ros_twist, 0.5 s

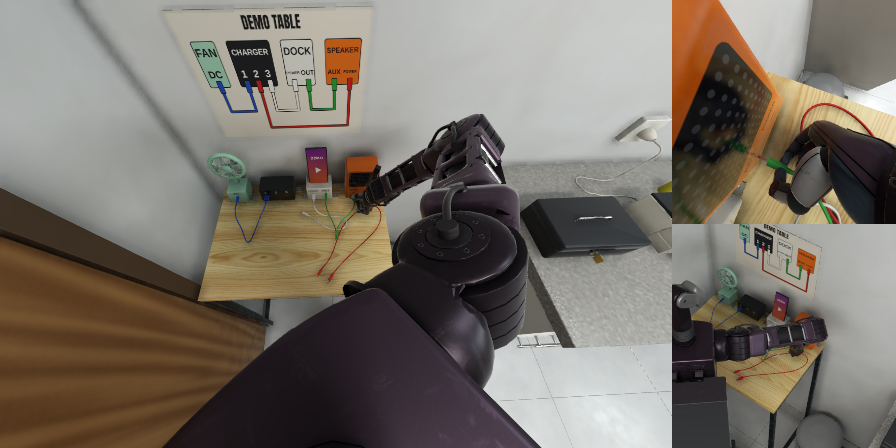R 417 -422 880, 80 29 -53, -38 -43 -82, 1, tips 15 29 90, 16 45 91, 5 38 53, -9 37 46, -19 35 42. Base. Head -42 60. Camera 99 -49 1560, 37 -33 -87, -67 -74 0

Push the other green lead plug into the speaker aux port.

twist: {linear: {x: 0.009, y: -0.004, z: -0.005}, angular: {x: 0.00, y: 0.00, z: 0.00}}
gripper: {position: 0.001}
thumb: {thumb_x: 0.000, thumb_y: 0.000, thumb_z: 0.000}
index: {index_x: 0.000, index_y: 0.000, index_z: 0.000}
middle: {middle_x: 0.000, middle_y: 0.000, middle_z: 0.000}
ring: {ring_x: 0.000, ring_y: 0.000, ring_z: 0.000}
little: {little_x: 0.000, little_y: 0.000, little_z: 0.000}
cmd_vel: {linear: {x: 0.000, y: 0.000}, angular: {z: 0.000}}
head: {pan: 0.00, tilt: 0.00}
